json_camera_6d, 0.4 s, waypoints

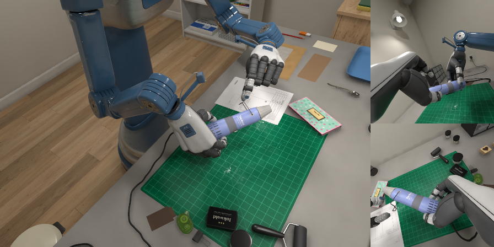R 104 23 869, 47 -2 88, 36 92 -17, 52, tips 22 30 176, 30 102 179, 6 104 178, -18 100 172, -39 101 155. L 202 -98 861, -32 95 3, 12 1 99, 38, tips 23 -23 176, 22 -105 178, 9 -60 104, -14 -56 92, -30 -55 83. Camera 807, -8 -67 -73
{"right": {"position": [0.104, 0.023, 0.869], "rotation": [0.808, -0.396, -0.436, 0.359, 0.918, -0.170], "gripper": 0.052, "thumb": [0.022, 0.030, 0.176], "index": [0.030, 0.102, 0.179], "middle": [0.006, 0.104, 0.178], "ring": [-0.018, 0.100, 0.172], "little": [-0.039, 0.101, 0.155]}, "left": {"position": [0.202, -0.098, 0.861], "rotation": [-0.940, -0.321, 0.119, 0.124, 0.007, 0.992], "gripper": 0.038, "thumb": [0.023, -0.023, 0.176], "index": [0.022, -0.105, 0.178], "middle": [0.009, -0.060, 0.104], "ring": [-0.014, -0.056, 0.092], "little": [-0.030, -0.055, 0.083]}}

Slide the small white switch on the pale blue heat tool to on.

{"right": {"position": [0.103, 0.023, 0.872], "rotation": [0.785, -0.462, -0.414, 0.322, 0.874, -0.365], "gripper": 0.037, "thumb": [0.025, 0.068, 0.166], "index": [0.029, 0.078, 0.173], "middle": [0.006, 0.093, 0.175], "ring": [-0.017, 0.095, 0.171], "little": [-0.039, 0.100, 0.155]}, "left": {"position": [0.193, -0.104, 0.856], "rotation": [-0.956, -0.291, 0.021, 0.073, -0.171, 0.983], "gripper": 0.039, "thumb": [0.021, -0.024, 0.176], "index": [0.022, -0.108, 0.178], "middle": [0.009, -0.062, 0.105], "ring": [-0.015, -0.057, 0.094], "little": [-0.030, -0.055, 0.085]}}
